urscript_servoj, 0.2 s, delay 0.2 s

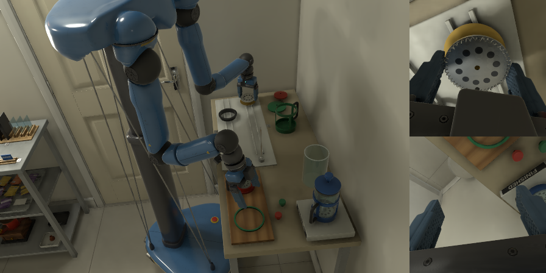R joints 14 -9 132 0 -106 2, 402 -297 220, 29 -8 -95, 28 96 1, 94. L joints 64 2 90 0 -93 12, 244 547 45, 0 0 -100, 97 -25 0, 83. Torso joints 845. Base. Camera 573 -1070 1136, -28 72 -63, 96 26 -12
servoj([0.2460, -0.1564, 2.3097, -0.0056, -1.8504, 0.0375]) # right
rq_move(0) # right
servoj([1.1115, 0.0376, 1.5773, 0.0019, -1.6158, 0.2063]) # left
rq_move(29) # left
set_torso([0.845])
set_base([0.000, 0.000, 0.0000])

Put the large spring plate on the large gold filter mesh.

servoj([0.2444, -0.1563, 2.3097, -0.0069, -1.8505, 0.0385]) # right
servoj([1.1185, 0.0454, 1.5662, 0.0021, -1.6132, 0.2254]) # left
rq_move(41) # left
